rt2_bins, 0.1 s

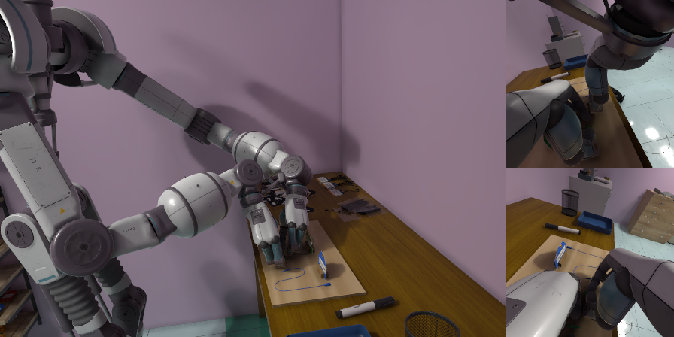R 606 -100 14, 27 11 -96, 5 -99 -10, 0, tips 24 48 133, 28 68 136, 9 55 80. L 619 -41 8, -31 -16 -94, -30 95 -6, 7, tips 25 -37 132, 26 -76 136, 8 -54 92. Base. Camera 622 -949 535, -8 96 -28, 99 6 -8

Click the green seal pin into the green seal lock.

0 128 128 128 128 128 128 255 128 128 128 128 128 128 128 128 128 129 128 129 128 128 128 231 128 128 128 128 128 128 128 128 128 128 128 128
